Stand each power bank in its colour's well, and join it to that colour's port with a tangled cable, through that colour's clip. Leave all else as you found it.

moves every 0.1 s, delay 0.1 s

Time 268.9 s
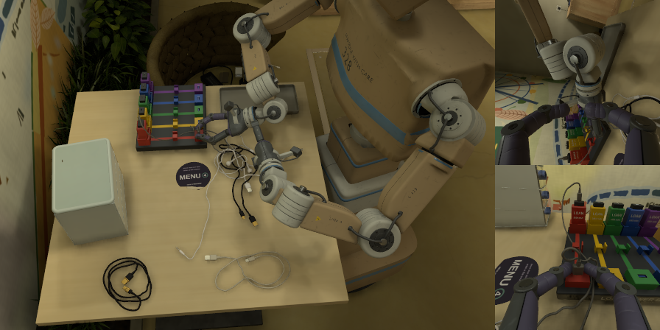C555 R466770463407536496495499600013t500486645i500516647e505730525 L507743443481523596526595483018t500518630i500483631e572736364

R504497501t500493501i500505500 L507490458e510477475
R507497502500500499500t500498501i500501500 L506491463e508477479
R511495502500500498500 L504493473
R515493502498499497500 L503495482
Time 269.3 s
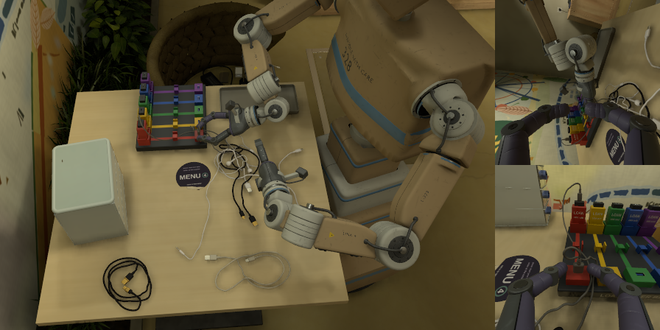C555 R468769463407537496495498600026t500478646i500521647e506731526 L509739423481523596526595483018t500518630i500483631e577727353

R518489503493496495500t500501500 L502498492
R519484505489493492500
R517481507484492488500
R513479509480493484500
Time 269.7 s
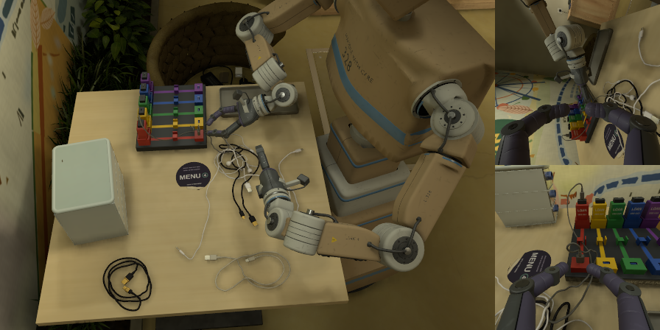C555 R475764464412545484488512599024t500479646i500520646e507735533 L509739419481523596526595483018t500518630i500483631e578724351

R509480511478494482500
R506483512480495483500
R502487509486497489500
R500490504492499495500
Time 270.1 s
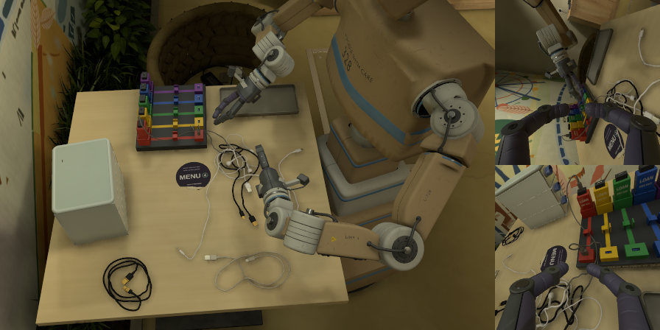C555 R479757467428558462487544589024t500479646i500520646e520747550 L509739419481523596526595483018t500518630i500483631e578724351

R500488497494498498500e543529471
R500496504496500497500e556532454
R501504509e536517469
R500502506e508503492
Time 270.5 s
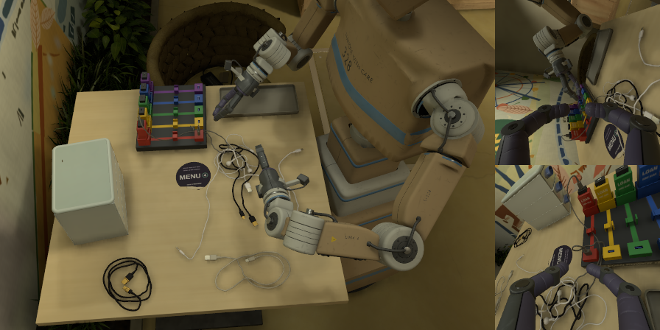C555 R480755468432558456489551585024t500479646i500520646e541761539 L509739419481523596526595483018t500518630i500483631e577724351

R499499503500501500500e498499500
Re498498500
hold
hold
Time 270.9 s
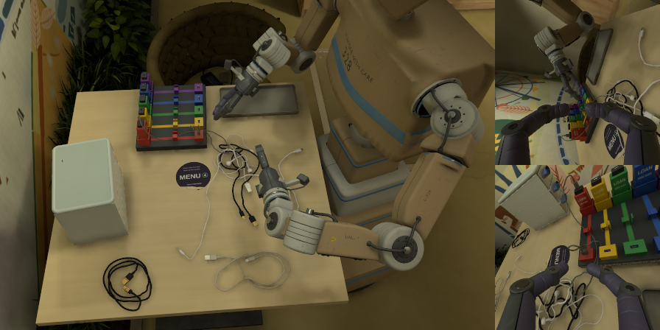C555 R479756469431558457489551585024t500479646i500520646e543761537 L509739419481523596526595483018t500518630i500483631e577724351

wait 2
L501498502
hold
L501499502
hold
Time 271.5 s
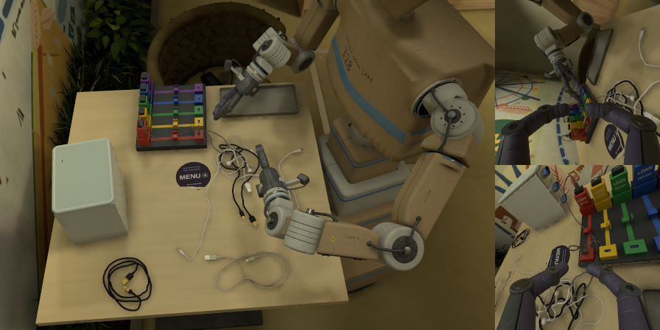C555 R479756469431558457490551585024t500479646i500520646e543761537 L509739420481523596526595483018t500518630i500483631e577724351

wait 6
Rt500499501i500501501
Rt500489503i500510503
Rt500472505i500529505
Rt500456501i500544501
Rt500459497i500543497
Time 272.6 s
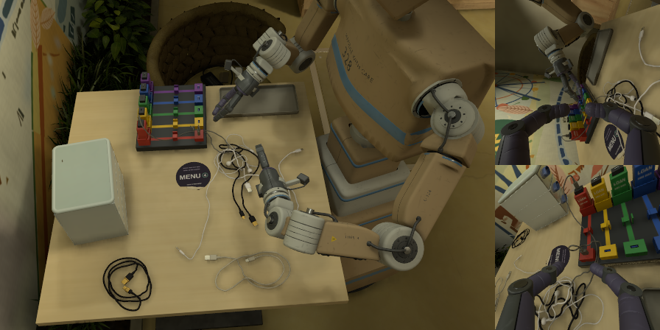C555 R479756469431558457490551585047t500467649i500531650e543761537 L509739420481523596526595483018t500518630i500483631e578724351

Rt500473495i500528495
hold
hold
hold
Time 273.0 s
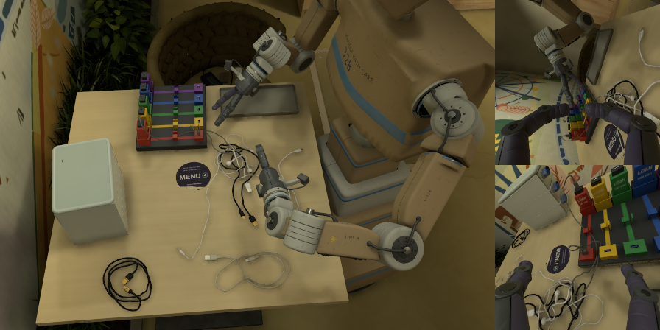C555 R479756469431558457490551585126t500426646i500572647e543761537 L509739420481523596526595483018t500518630i500483631e578724351

Rt500508500i500486499
Rt500517503i500474502
Rt500534506i500453501
Rt500535504i500460499
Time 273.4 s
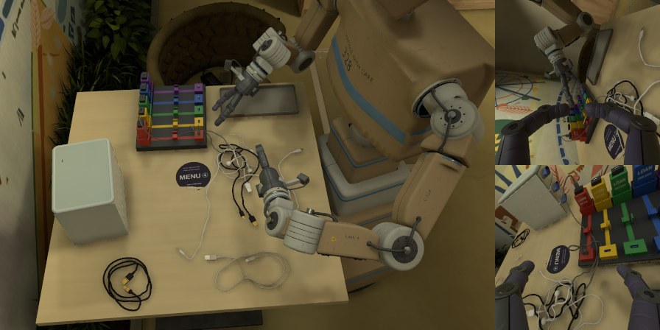C555 R479756469431558457490551585110t500434647i500560648e543761537 L509739420481523596526595483018t500518630i500483631e578724351

Rt500528501
Rt500517498
Rt500513495
Rt500509495
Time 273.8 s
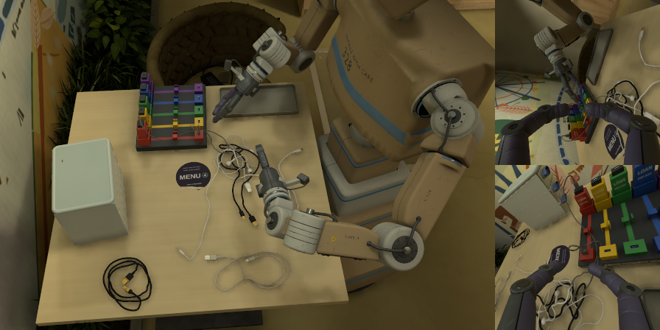C555 R479756469431558457490551585034t500470651i500522647e543761537 L509739420481523596526595483018t500518630i500483631e578724351

hold
Rt500502499
Ri500499500
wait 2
Re504501490
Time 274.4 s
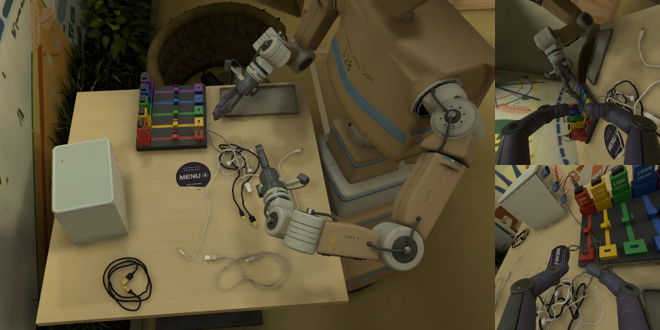C555 R479756469431558457490551585023t500480646i500520647e543761537 L509739420481523596526595483018t500518630i500483631e578724351

Re509502481
Re510501477
Re508499477
R500498499t500489498i500513497e506498479 Lt500496500i500505500
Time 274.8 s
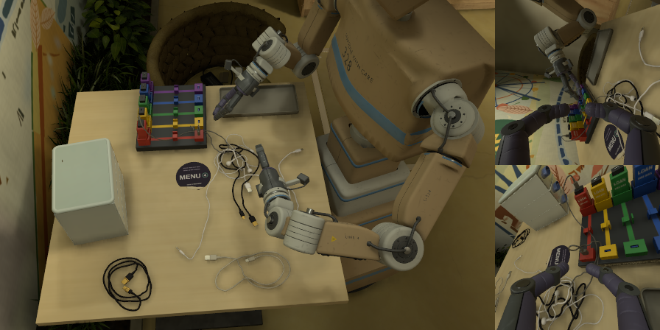C555 R479756469431558457489551585023t500480646i500519647e546762531 L509739420481523596526595483018t500518630i500483631e577724351

R500498493499498500500t500489493i500513484e496497490 L501501503497500504500
R501499485499496500500t500490486e484495502 L500503506494501508500t500496500i500506500
R501499473498492499500t500497486i500503488e468490510 L499506509489503514500t500497500i500506499
R501502463498488498500t500501491i500495496e456483513 L498510512485504519500t500497500i500506500
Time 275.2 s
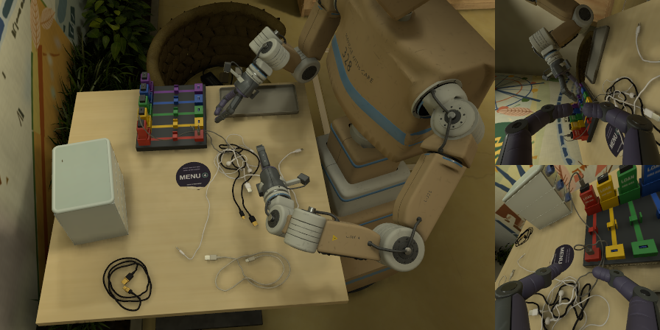C555 R479756465433558454487552585042t500470639i500529635e544761527 L509740421480525595520596478010t500514630i500487631e578725351

R504507457501484495500i500490499e466483494 L498512514482505523500t500497500i500505500
R507511455504481493500t500502499i500488500e474481478 L498513515480506524500t500496500i500505500
R511508460506482492500t500505500i500488500e458468480 L499511513482507521500t500496500
R511508472508486491500t500510500i500495500e436449498 L500509511485507516500t500496500
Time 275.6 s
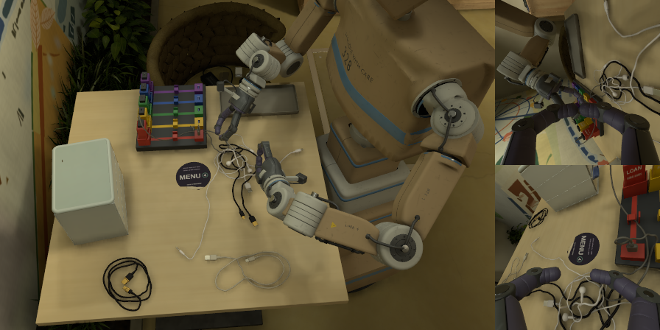C555 R480758449445561443474552581036t500471630i500524631e530754525 L508745425477539589491590458001t500511630i500493631e577723351

R508510482510489489500t500512500i500495500e442444499 L499508510486506515500t500498500
R510512490514492485500t500510500e453435488 L498509512484508516500t500499498i500505497
R514512494519495483500t500501497i500490495e461425477 L499512514481510518500t500499498i500505497
R511512507523501484500t500501500i500499500e475424472 L498513514480512519500
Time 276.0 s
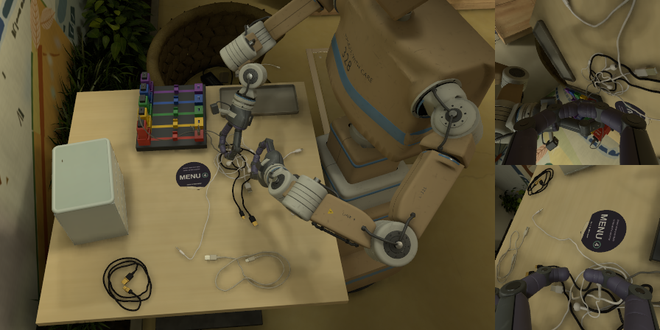C555 R485764436469578445466545583015t500483631i500514631e506730522 L507751430474554580460569440000t500508630i500494631e574722352

R508512519525507486500t500500499i500496499e490431468 L498513513479513519500t500498499i500504498
R502510527525511490500t500510495i500487492e500440468 L497514513478515519500
R497507530522513494500t500502500i500503501e507454471 L496515513478516517500
R495503526518511497500t500500502e511468476 L495516513480515515500
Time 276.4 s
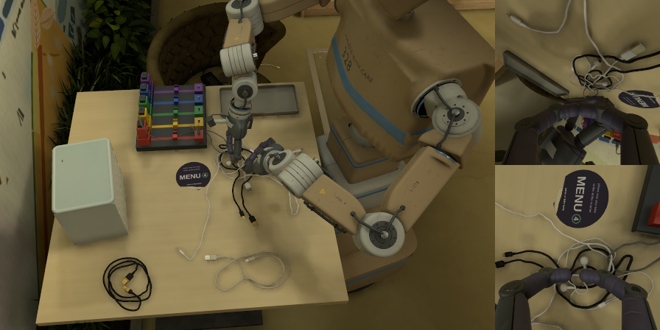C555 R489771443485596478481519596005t500486628i500507628e500701510 L505758435470568567431533436000t500508630i500496631e567719356

R496499519512507499500e509481482 L495516512483513512500i500503498
R499499511506504500500e505491491 L496515510487509508500t500499499
L497512508492505504500
L498505504496502502500
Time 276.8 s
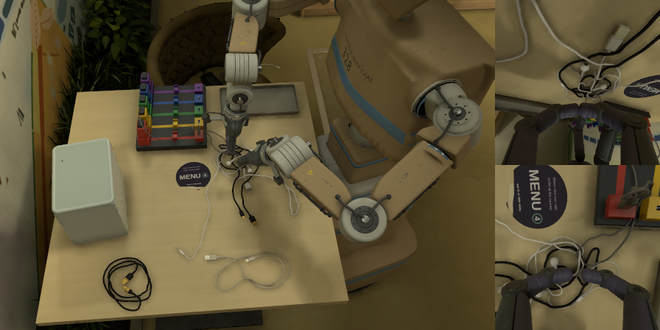C555 R487772452486599499494501600010t500486630i500513630e503691503 L503766440469578554416503447000t500509630i500496631e560718362

hold
hold
R501503501i500499500 L501498501
R501507501
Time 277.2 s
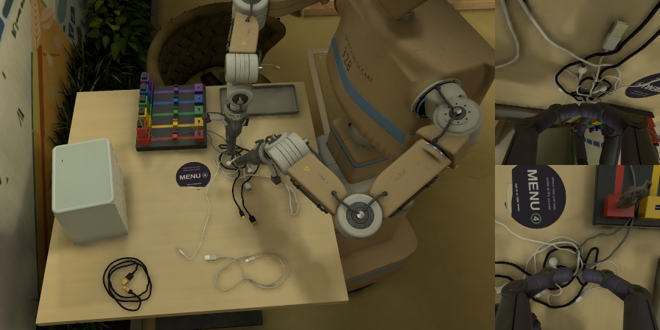C555 R487772452486599499494500600011t500486630i500513630e503691503 L502768441468579552414500448000t500509630i500496630e559717364

R501510501e501502495
R501511501501500500500t500501500e504500496 Li500502498
R501509502e503501496
R502508502
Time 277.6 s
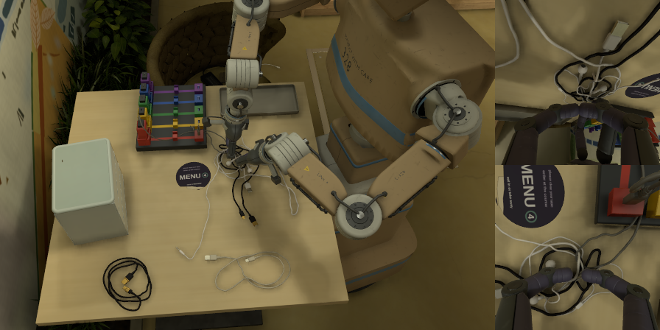C555 R487777452486599500494499600010t500486630i500513630e503692501 L502768441468579552415500448000t500509630i500496630e559717364

R502505501 Li500502499
hold
hold
hold
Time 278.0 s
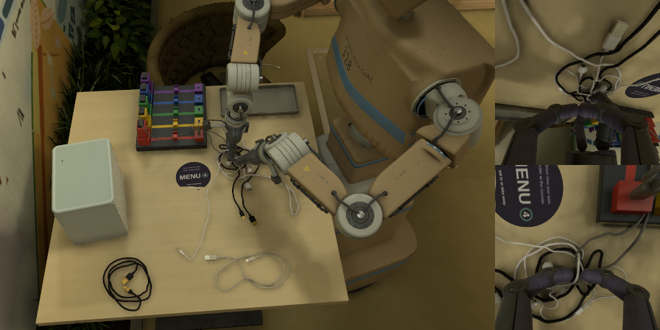C555 R487779452486599500494499600009t500487630i500513630e504693501 L502768441468579552415500448000t500509630i500495630e559717364

Rt500505500i500495500
hold
Ri500495500
Rt500504500i500495500
Rt500504500i500495500
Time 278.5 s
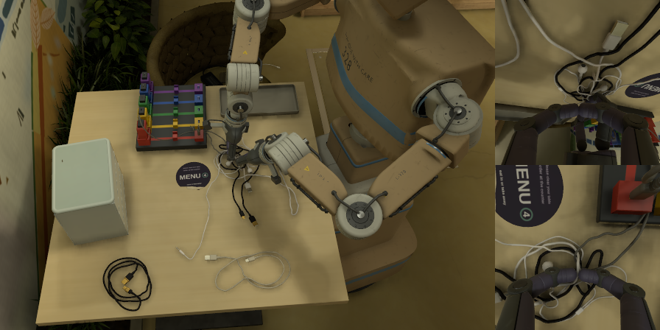C555 R487779452486599500494499600001t500491630i500509631e504693501 L502768441468579552415500448000t500509630i500495630e559717364

Rt500504500i500494500
Rt500505499i500496499
Rt500510493i500485490
Rt500519484i500473476
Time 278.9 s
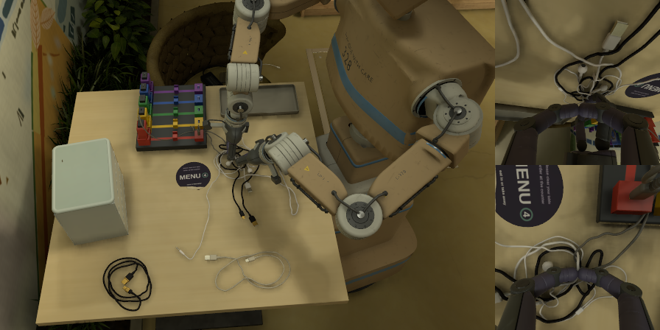C555 R487779452486599500494499600000t500493632i500507633e504693501 L502768441468579552415500448000t500509630i500495630e559717364

Rt500524477i500465464
Rt500522479i500467467
Rt500521482i500468470
hold
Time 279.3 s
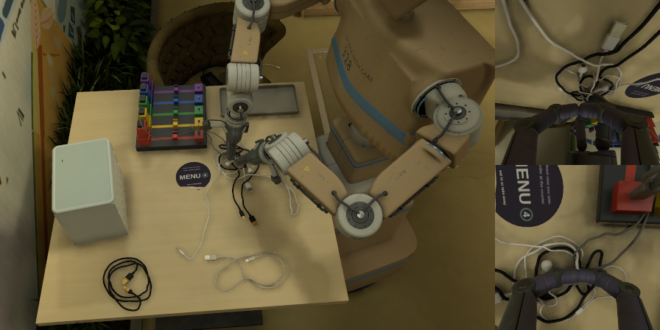C555 R487779452486599500494499600000t500496629i500505630e504693501 L502768441468579552415500448000t500509630i500495630e559717364

R501499502 L500502503
R500498503 L498507507
R499497505e499493502 L497511510
R499496506e498493502 L496514512
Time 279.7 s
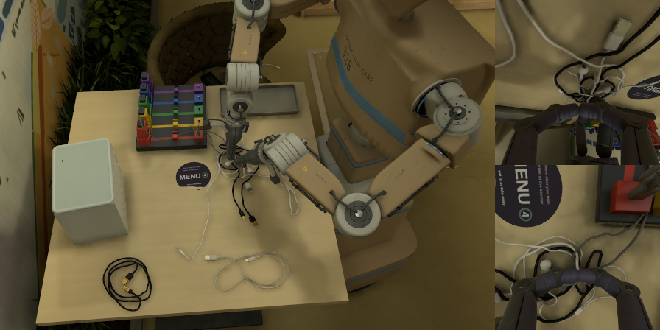C555 R487779452486599500494499600000t500496629i500505630e504693501 L501770443468579552415500448000t500509630i500495630e559718365

R499497506e499493503 L497514509
R499497505 L499511506
L500509503
L500508502
